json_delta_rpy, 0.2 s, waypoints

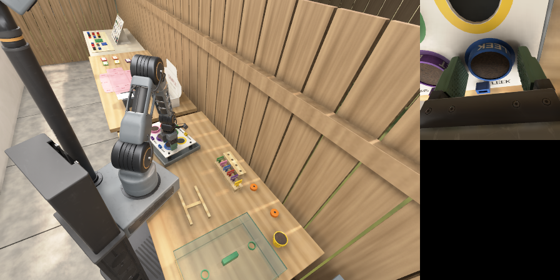R 376 156 875, 0 0 -100, -23 -97 0, 72. Base. Camera -200 -493 1691, 62 40 -67, 59 -80 6

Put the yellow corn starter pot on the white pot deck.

{"arm": {"position": {"x": 0.1, "y": -1.1, "z": 3.0}}, "base": {"forward": 0.1, "left": 0.0, "turn_left": 0.0}}
